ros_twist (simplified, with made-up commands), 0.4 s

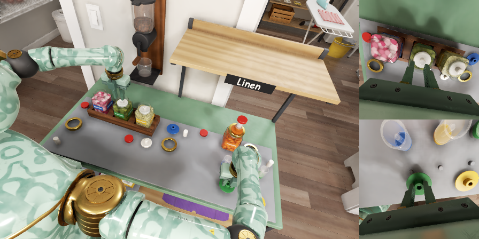R 375 -585 52, 1 0 -100, 9 -100 1, 22. L 572 -15 167, 1 0 -100, 0 -100 1, 24. Base. Camera -9 -401 802, 65 10 -75, 27 -96 11

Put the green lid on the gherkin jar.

right_twist: {linear: {x: 0.090, y: 0.232, z: 0.096}, angular: {x: 0.01, y: -0.01, z: -0.06}}
right_gripper: {position: 0.000}
left_twist: {linear: {x: -0.136, y: 0.215, z: -0.015}, angular: {x: -0.01, y: 0.02, z: 0.92}}
left_gripper: {position: 0.024}
cmd_vel: {linear: {x: 0.000, y: 0.000}, angular: {z: 0.000}}
